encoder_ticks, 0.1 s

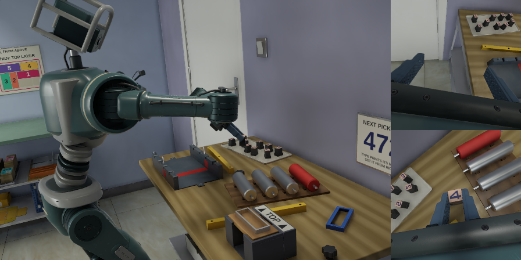R joints 82 46 -91 116 -137 103 111, 498 -258 957, 49 -47 -74, -69 -72 0, 23. L joints 34 88 -33 124 -97 41 7, 473 303 1028, 67 -39 -64, -50 -86 0, 110. Torso joints 389. Base. Camera -352 -1215 1353, 54 80 -27, 81 -58 -10
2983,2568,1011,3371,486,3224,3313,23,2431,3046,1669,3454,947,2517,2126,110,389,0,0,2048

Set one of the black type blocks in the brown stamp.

2986,2677,999,3452,504,3259,3377,0,2432,3046,1670,3454,947,2519,2127,110,388,0,0,2048
